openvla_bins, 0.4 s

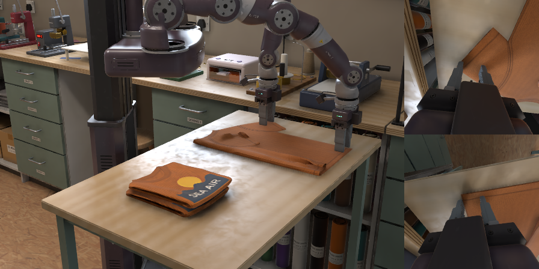R 431 33 1515, 2 94 35, -59 29 -75, 39. L 229 -52 1746, 1 94 35, -60 28 -75, 39. Base. Camera 578, -1 -94 -35

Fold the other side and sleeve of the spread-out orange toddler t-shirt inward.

127 129 128 128 128 128 106 128 130 128 128 128 128 107 128 128 128
